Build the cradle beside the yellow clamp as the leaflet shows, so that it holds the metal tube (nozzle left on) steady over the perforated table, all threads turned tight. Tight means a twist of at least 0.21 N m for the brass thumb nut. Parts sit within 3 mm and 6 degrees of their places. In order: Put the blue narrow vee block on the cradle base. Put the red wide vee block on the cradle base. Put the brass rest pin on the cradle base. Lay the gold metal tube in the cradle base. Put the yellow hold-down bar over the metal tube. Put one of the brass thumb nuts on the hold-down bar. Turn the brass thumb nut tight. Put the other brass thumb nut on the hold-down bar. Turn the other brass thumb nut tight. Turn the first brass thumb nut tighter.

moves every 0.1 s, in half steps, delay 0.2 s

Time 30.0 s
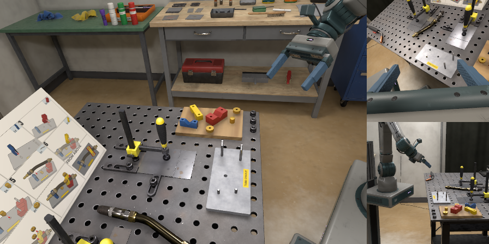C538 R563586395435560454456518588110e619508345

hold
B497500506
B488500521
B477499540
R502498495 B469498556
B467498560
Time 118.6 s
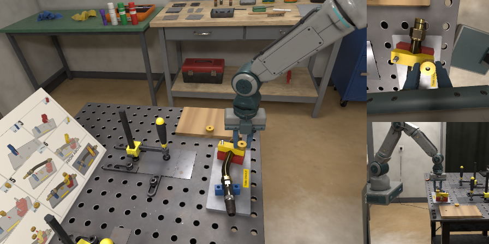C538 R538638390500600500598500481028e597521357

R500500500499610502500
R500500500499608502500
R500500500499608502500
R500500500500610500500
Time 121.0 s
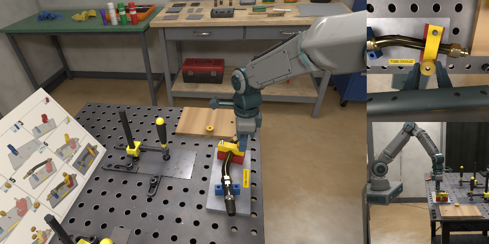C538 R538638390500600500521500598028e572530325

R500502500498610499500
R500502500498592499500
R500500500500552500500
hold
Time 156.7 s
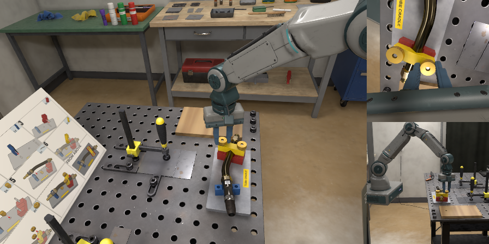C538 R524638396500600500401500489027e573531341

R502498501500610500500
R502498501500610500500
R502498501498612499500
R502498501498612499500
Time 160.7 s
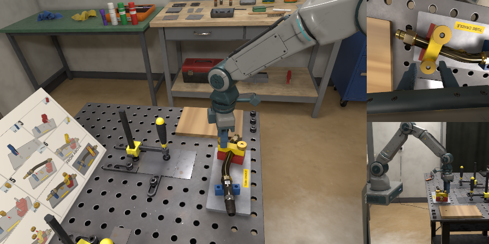C538 R524638397500600500516500401042e582528353

R500500500500394500500
R500500500500424500500
R500500500502460501500
R500500500500486500500
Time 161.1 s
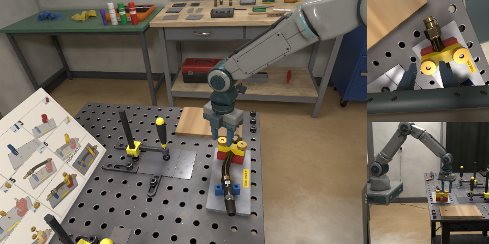C538 R524638396500600500582500443042e586528359

R500500500500496500500
hold
R500500500500500500478
hold
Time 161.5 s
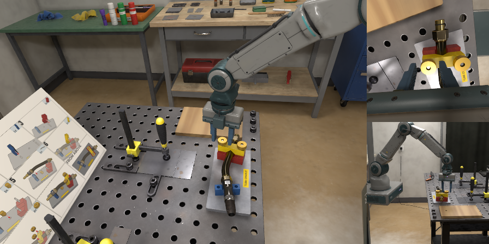C538 R524638396500600500591500459042e587528360

hold
hold
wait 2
R499500502501518503490
R500500500499548502500
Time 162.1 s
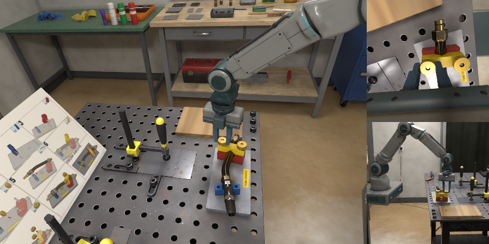C538 R524638396501600500591499459028e586528360

R500500500500570500500
R500500500500578500500e485498474
R500500500500578500500
R500500500500578500500
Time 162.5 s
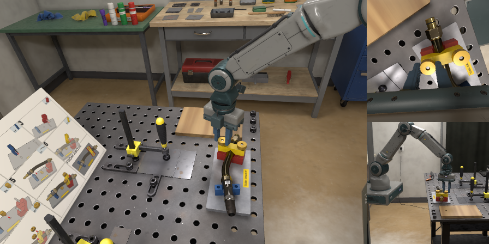C538 R524638396500600500576500435028e586528358

R500500500500566500500
R500498500500548500500
R500498500499532502500
R500498500499526502500
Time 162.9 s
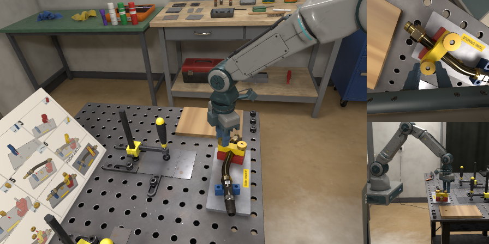C538 R524638396500600500532500405028e583528354

R500498500500526500500
R500498500500526500500
R500498500500538500500
R500498500500558500500
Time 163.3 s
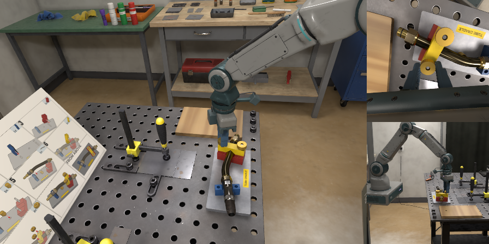C538 R524638396500600500514500401028e582528353

R500498500500562500500
R500498500500546500500
R500498500500532500500
R501498498500526500500
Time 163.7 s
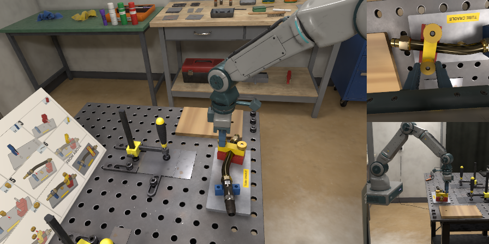C538 R524638396500600500481500402028e580528350

R501498498500526500500
R501498498499526502500
R501498498499526502500
R501498498498526499500
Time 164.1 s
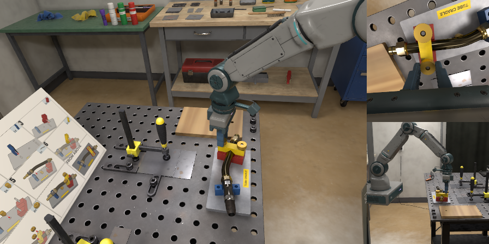C538 R524638396500600501457501410027e579528349

R501498498498526499500
R501498498500526500500
R501498498500528500500
R501498498500528500500
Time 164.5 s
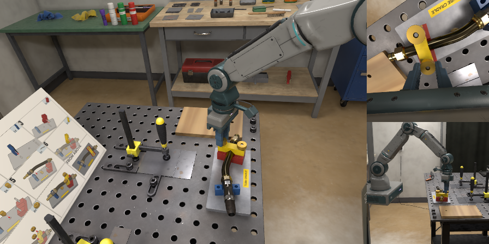C538 R524638396500600500441500419027e579529348

R501498498498526499500
R501498498498526499500
R501498498499526502500
R501498498499526502500
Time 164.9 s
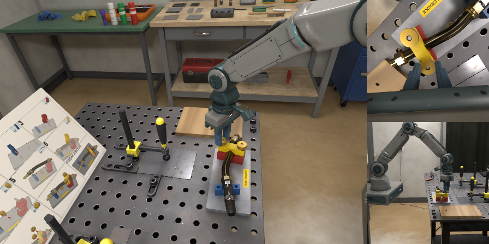C538 R524638396500600500427501432027e578529346

R501498498500526500500e491502490
R501498498498528499500
R501498498498538499500
R501498498497558501500
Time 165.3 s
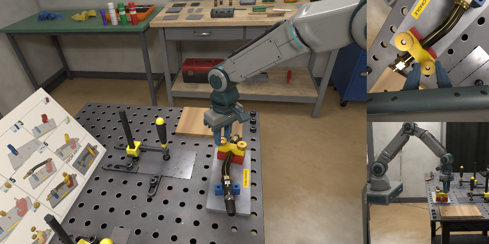C538 R524638396500600501415500447027e576529345

R501498498499572502500
R501498498500578500500
R500498500500568500500
R500498500499548502500
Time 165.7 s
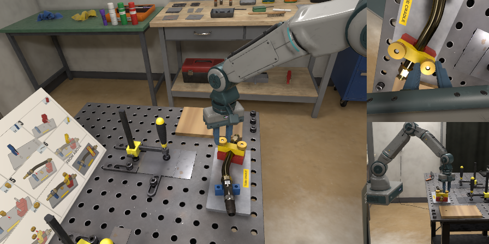C538 R524638396500600500403500475027e574530342

R500498500499534502500
R500498500500528500500
R500498500500526500500
R500498500500526500500
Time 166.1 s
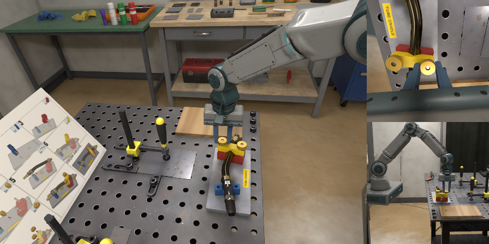C538 R524638396500600500402500519027e572531340

R500498500499528502500
R500498500499528502500e492506488
R500498500500528500500
R500498500500526500500
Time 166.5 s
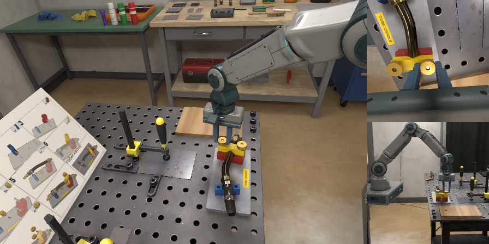C538 R524638396500600500407500537027e571532338

R500498500500526500500
R498498499500526500500
R498498499500528500500
R500498500500528500500
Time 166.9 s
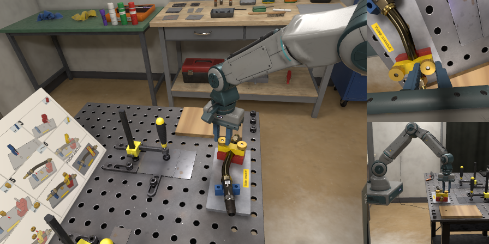C538 R524638396500600500415500553027e570533336

R500500500500496500500
hold
R500500500500490500500
hold
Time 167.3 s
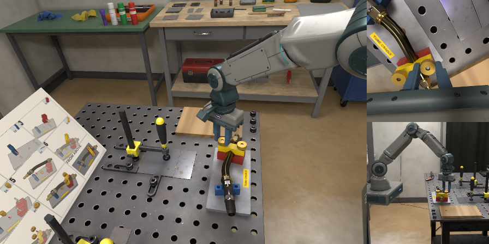C538 R524638396500600500422500563028e569534335

hold
R500500500500502500500
R502500501500518500500
R502500501500536500500
R500500500500544500500
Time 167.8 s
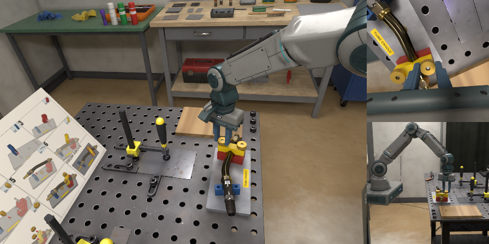C538 R524638396501600500420500560027e569533336

R500500500500546500500
R500500500500546500500
R502500501500546500500
R500500500500544500500
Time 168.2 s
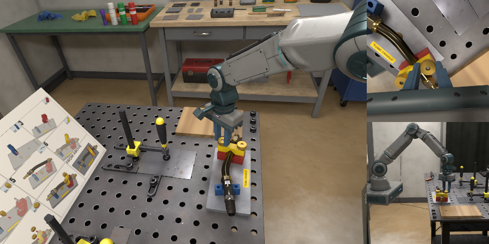C538 R524638396501600500435500576028e568535334

R500500500500544500500
R500500500499546502500
R500500500499548502500
R502500501500546500500
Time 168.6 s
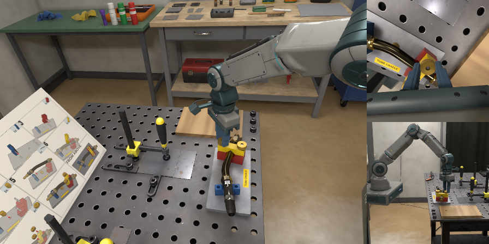C538 R524638396501600500465500594028e566536331

R500500500500542500500
R500500500500526500500
hold
hold
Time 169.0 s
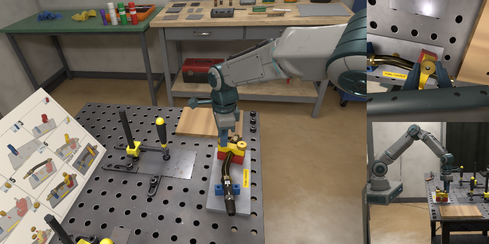C538 R524638396500600500497500600028e564538329

hold
hold
R500502500
hold
hold
R500502500500500500517
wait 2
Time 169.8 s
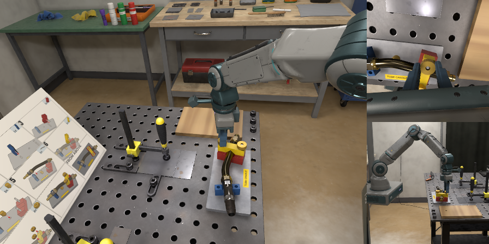C538 R524638396500600500501500600027e564538329

hold
R501498498500494500500
R503492499500470500500
R503486499500442500500
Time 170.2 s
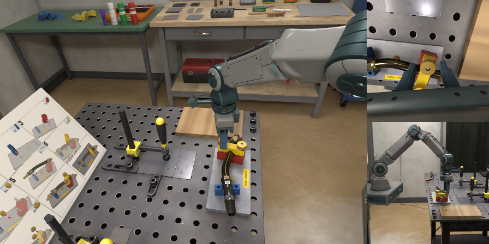C538 R524638396500600500501500600044e564538329

R504482500502416501500e523478512
R505484498502400501500
R511486496503392499500
R515490496501390498500
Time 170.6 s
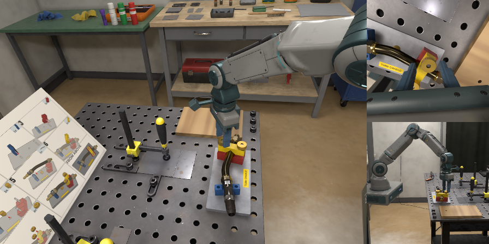C538 R524636396500600500473500596044e567535331

R521492492500390500500
R527496488500390500500
R530496487500390500500
R530498487501390498500
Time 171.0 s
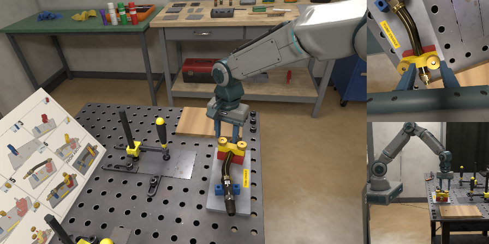C538 R527634395500600501409500541044e575529335

R526502490503392499500
R525508489500392500500
R522510490500390500500
R520510494501390498500
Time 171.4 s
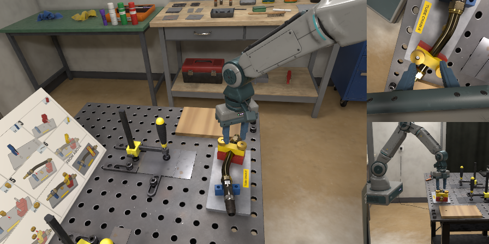C538 R533634392500600501407500464044e583523340

R518510493503390499500
R513512495500390500500
R508512497500390500500
R502512501501396498500
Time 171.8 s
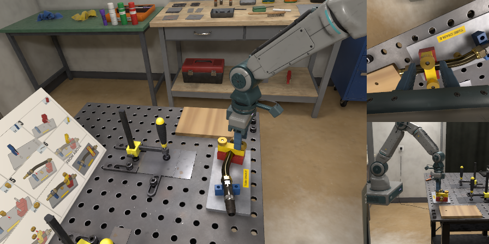C538 R537635391500600500451500413044e589521344

R500512500503420499500
R500510500500448500500
R503506499500474500500
R500502500500490500476
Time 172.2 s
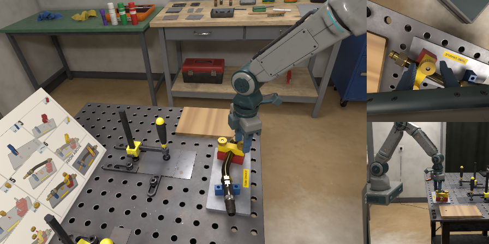C538 R538638390500600500530500405044e591521349

hold
hold
hold
hold
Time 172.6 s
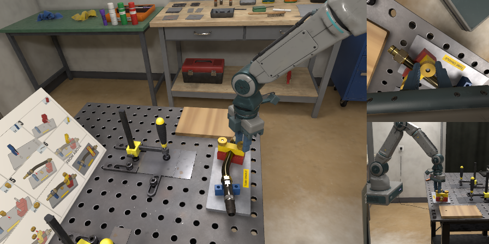C538 R539639390500600500542500409027e591521350

R500500500500502500490
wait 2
R500500500500508500500
R500500500500536500500e491500485
R501500498500564500500
R501500498499578502500
R501500498499582502500
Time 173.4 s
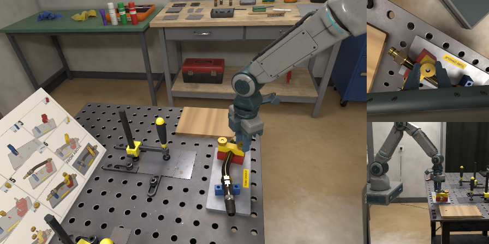C538 R539639390500600500537500407027e591521349

R501500498500582500500
R499498497498582499500
R499498497497582501500
R499498497497582501500
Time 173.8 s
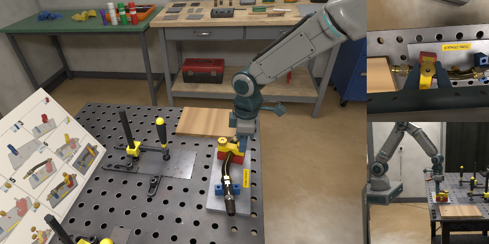C538 R539639390500600501476501403027e588522345

R499498497499582502500
R499498497499576502500
R499498497499558502500
R498498499499540502500
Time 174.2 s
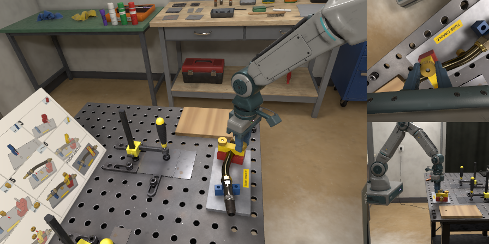C538 R539639390500600501431501427027e586522342

R498498499499530502500
R498498499499528502500
R498498499499528502500e493502490
R498498499499528502500
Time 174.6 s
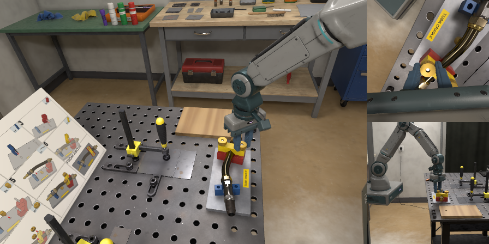C538 R539639390501600501408501460027e584523339

R498498499499528502500
R498498499499528502500
R498498499499526502500
R498498499499526502500
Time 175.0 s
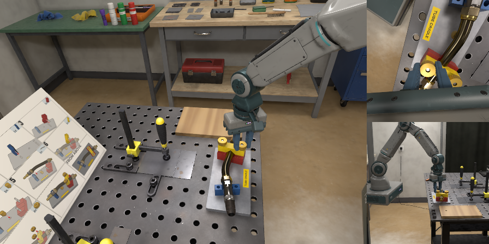C538 R539639390501600501403501477027e582524338

R498498499499528502500
R498498499499534502500
R498498499499552502500
R498498499499566502500
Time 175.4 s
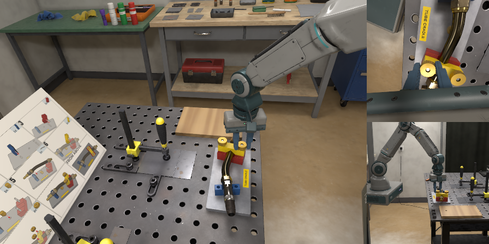C538 R538639390501600501400501495027e581524336

R498498499499556502500
R500500500500494500500
hold
hold
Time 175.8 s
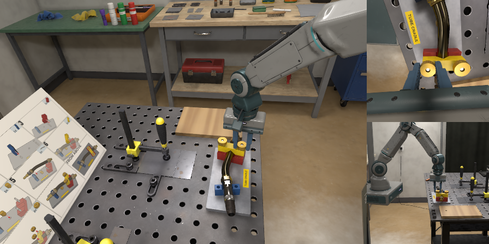C538 R538639390501600501406501535027e579525334

hold
hold
R500500500500500500500
R500500500500514500500
R500500500500532500500
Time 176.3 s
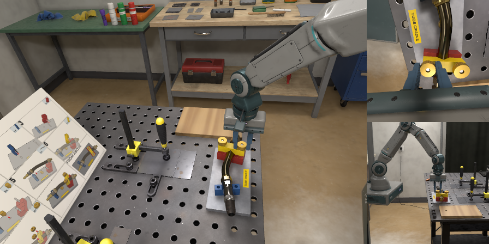C538 R538639390501600501403501525027e580525335

R500500500500546500500
R500500500500548500500
R500500500500548500500
R500500500500548500500
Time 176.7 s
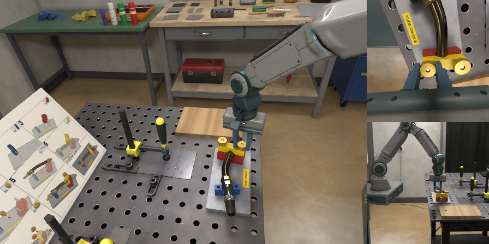C538 R538639390501600501409501542027e579526333

R500500500500548500500
R500500500500548500500
R499500502500548500500
R499500502499548502500
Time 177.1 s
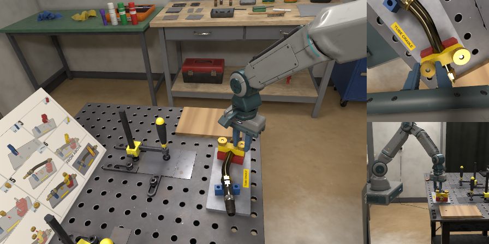C538 R538639390501600501428500570027e576527331

R499500502499550502500
R501500503502550501500
R499500502502548501500
R499500502500548500500e485512480
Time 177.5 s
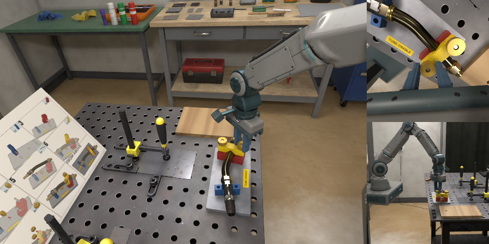C538 R538639390501600500455500590028e574528329

R501500503500548500500
R499500502500546500500
R499500502502534501500
hold
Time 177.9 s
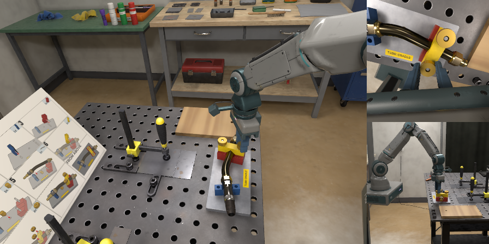C538 R538639390501600500484500599028e571531325

hold
R500500500500502500500
hold
R500500500500502500520
hold
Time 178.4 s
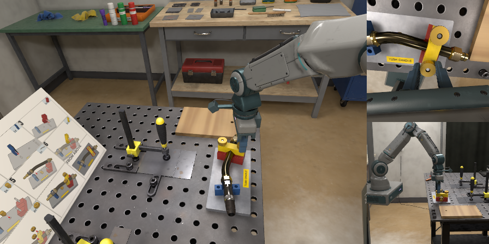C538 R538639390501600501502499600028e570532324

hold
R500500500
R500492500
R502472501
R504450500
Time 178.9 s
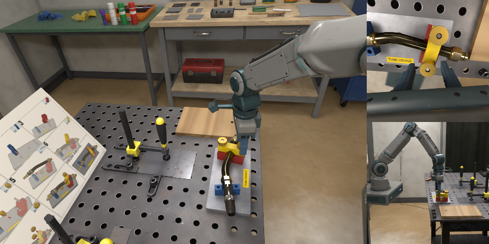C538 R538639391501600501503499600048e570532324

R511428494
R519416487
R529416480
R531430479
